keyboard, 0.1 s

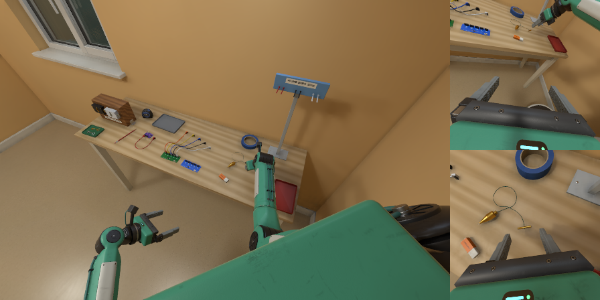R 154 841 612, -10 87 49, 98 -1 21, 63. L -232 760 279, 65 56 51, 72 -22 -66, 110. Camera 903, 0 75 66, 100 0 0

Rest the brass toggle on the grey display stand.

R> a1 f6 w3
